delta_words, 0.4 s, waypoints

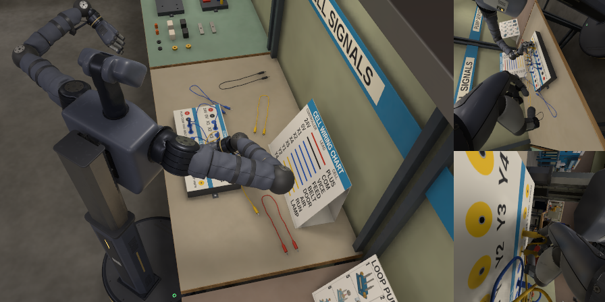R -122 1321 994, -61 61 52, -68 -5 -73, 0, tips 13 37 105, 18 57 109, 7 45 63, -10 43 56, -22 42 51. L -446 1094 1405, 52 82 23, -45 3 89, 13, tips 18 -28 107, 17 -67 108, 6 -43 75, -10 -40 66, -22 -39 60. Base. Camera 1385, 1 79 61, 100 -1 0

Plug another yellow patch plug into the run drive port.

R right 3 down 11 near 1 tipnear 2t507521487i505478484m500500500r500500500l500500500 L right 1 away 1 tipaway 0 open 1t500500500i500500500m500500500r500500500l500499499 B500500500
